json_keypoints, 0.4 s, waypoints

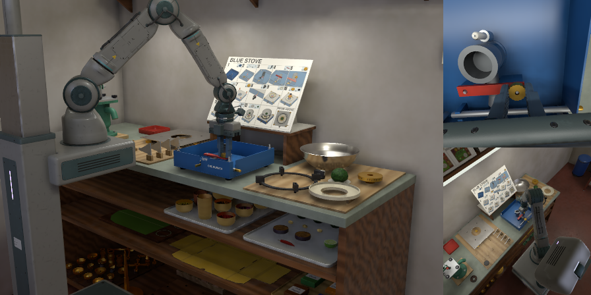R 458 -274 71, -1 1 -100, 3 -100 -1, 24. Base. Camera -855 -1404 508, 73 64 -23, 66 -75 0
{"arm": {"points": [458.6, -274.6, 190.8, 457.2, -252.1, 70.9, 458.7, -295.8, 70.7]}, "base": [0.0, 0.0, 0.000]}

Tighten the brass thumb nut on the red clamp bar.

{"arm": {"points": [457.5, -274.9, 190.6, 464.7, -268.3, 70.6, 449.1, -281.4, 70.7]}}
